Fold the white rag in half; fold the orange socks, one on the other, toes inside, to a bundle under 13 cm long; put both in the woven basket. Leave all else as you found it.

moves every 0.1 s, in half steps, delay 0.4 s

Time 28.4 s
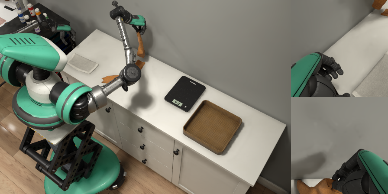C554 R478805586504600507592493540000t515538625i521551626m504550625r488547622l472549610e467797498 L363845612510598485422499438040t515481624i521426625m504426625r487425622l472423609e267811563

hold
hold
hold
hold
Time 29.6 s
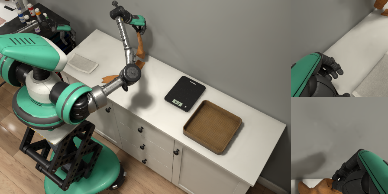C554 R478805586505600508591493541000t515538625i521551626m504550625r488547622l472549610e467797497 L363845612510598485422499438040t515481624i521426625m504426625r487425622l472423609e267811563

R508500497501468490500
R508500497502466491500
R508500497502466491500
R510500495502468491500e517504467
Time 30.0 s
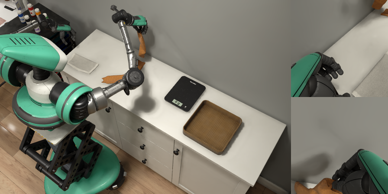C554 R479806586509599510580487558000t515539625i521551626m504550625r488547622l472549610e471799492 L363845612510598485422499438040t515481624i521426625m504426625r487425622l472423609e267811563

R508500497502468491500
R508500497504468490500
R508502497502468489500
R508500497501468490500
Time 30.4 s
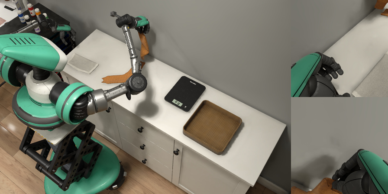C554 R481806586513598514562481576000t515539625i521551626m504550625r488547622l472549610e474802486 L363845612510598485422499438040t515481624i521426625m504426625r487425622l472423609e267811563

R508500497502468491500
R510500495502468491500
R510500495502470491500
R504500498501480496500
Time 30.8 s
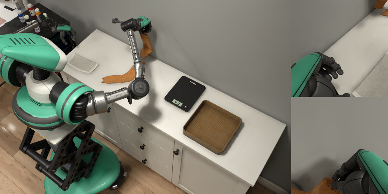C554 R483806585517597519540475588000t515539625i521551626m504550625r488547622l472549610e477803480 L363845612510598485422499438040t515481624i521426625m504426625r487425622l472423609e267811563

hold
R500500500
hold
hold
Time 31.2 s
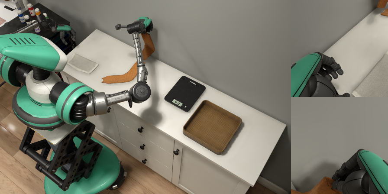C554 R485806585518595525515472595000t515539625i521551626m504550625r488547622l472549610e479805475 L363845612510598485422499438040t515481624i521426625m504426625r487425622l472423609e267811563

hold
hold
hold
hold
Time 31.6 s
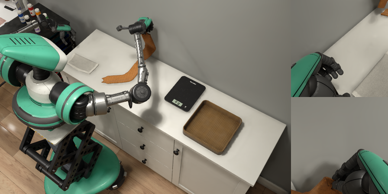C554 R486806585518595525514472595000t515539625i521551626m504550625r488547622l472549610e479805475 L363845612510598485422499438040t515481624i521426625m504426625r487425622l472423609e267811563

hold
hold
hold
hold
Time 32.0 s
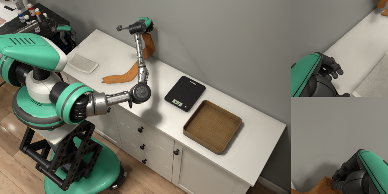C554 R486806585518595525514472595000t515539625i521551626m504550625r488547622l472549610e479805475 L363845612510598485422499438040t515481624i521426625m504426625r487425622l472423609e267811563

hold
hold
hold
hold
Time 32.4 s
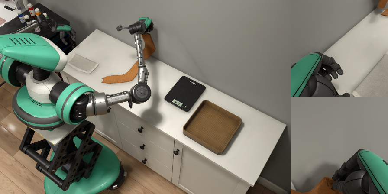C554 R486806585518595525514472595000t515539625i521551626m504550625r488547622l472549610e479805475 L363845612510598485422499438040t515481624i521426625m504426625r487425622l472423609e267811563

hold
R495520487500502500500
R487540472500506503500
R470548462502512504500
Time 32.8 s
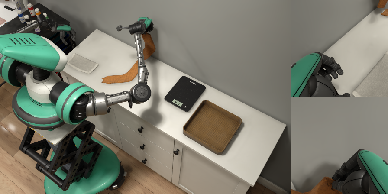C554 R486806585518595525514472595000t515539625i521551626m504550625r488547622l472549610e479805475 L363845612510598485422499438040t515481624i521426625m504426625r487425621l472423609e267811563

R454544458502516504500
R446546458500520506500e504518466
R444550460503526506500
R447554463503530506500
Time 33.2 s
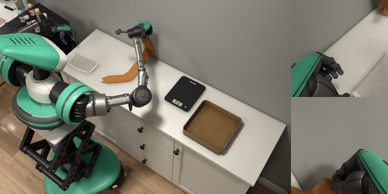C554 R484812581518595525517472594000t515539625i521551626m504550625r488547622l472549610e479807471 L363845612510598485422499438040t515481624i521426625m504426625r487425621l472423609e267811563

R450554463504530504500
R450554463504532504500
R449554461504532504500
R447554463504532504500
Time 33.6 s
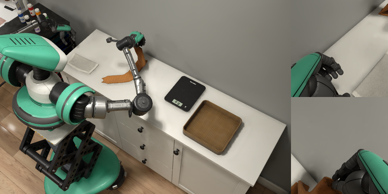C554 R471823571519595524536471588000t515539625i521551626m504550625r488547622l472549610e480814463 L363845612510598485422499438040t515481624i521426625m504426625r487425622l472423609e267812563

R449554464504532504500
R448554468503534503500
R444554476504534501500e471538541
R441554484503536497500e463540555
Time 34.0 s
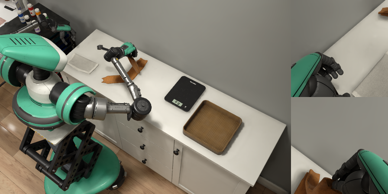C554 R460835563522595523557468576000t515539625i521551626m504550625r488547622l472549610e477821462 L363845612510598485422499438040t515481624i521426625m504426625r487425622l472423609e267812563

R442552493503536494500e449548564
R449542499503528494500e423580546
R456528506503520497500e379622514
R467526500500520497500e358622495
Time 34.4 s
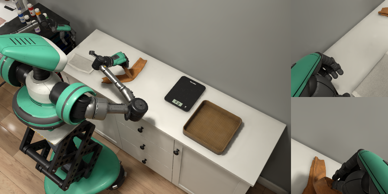C554 R450845557526594522572467560000t515539625i521551626m504550625r488547622l472549610e473828467 L363845612510598485422499438040t515481624i521426625m504426625r487425622l472423609e267812563

R471532496501524496500e378584497
R459542500503530494500e378558502
R446550502501534493500e370546506
R442552501501530493500e385530504
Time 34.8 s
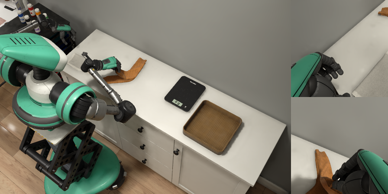C554 R439854557533593517583463543000t514539625i521551626m504550625r488547622l472549610e448851475 L363845612510598485422499438040t515481624i521426625m504426625r487425622l472423609e267811563

R448552501503524494500e415518501
R463546499e453508498
R477536498501504499500e483502495
R490518499e497500497
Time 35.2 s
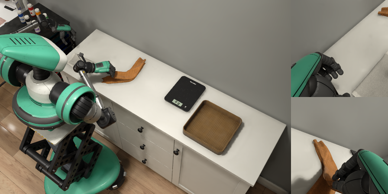C554 R430863556539592510588460525000t514539625i521551626m504550626r488547622l472549610e428860475 L363845612510598485422499438040t515481624i521426625m504426625r487425622l472423609e267811563

hold
R500500500
hold
Rt502515495i499491497r500501500l500501500
